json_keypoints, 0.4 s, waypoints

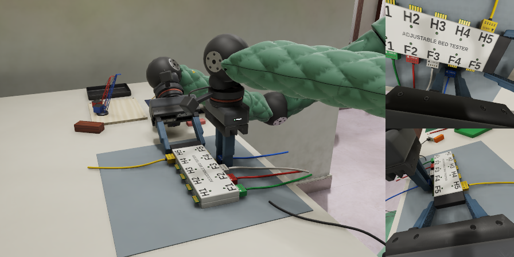R 887 -284 18, 16 80 -58, 98 -20 0, 70. L 843 -189 14, 1 0 -100, -19 -98 0, 23. Camera 1218 360 362, -44 -81 -39, -87 49 -2
{"right": {"points": [867.8, -379.8, 86.6, 843.4, -274.6, 17.6, 931.2, -292.5, 17.4]}, "left": {"points": [842.2, -188.7, 134.3, 839.0, -210.4, 14.3, 847.5, -167.7, 14.3]}}

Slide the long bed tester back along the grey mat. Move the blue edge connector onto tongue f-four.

{"right": {"points": [867.8, -380.1, 86.2, 848.1, -275.7, 17.6, 926.2, -291.4, 17.5]}, "left": {"points": [843.9, -189.8, 134.4, 843.0, -200.1, 14.4, 846.8, -180.0, 14.4]}}
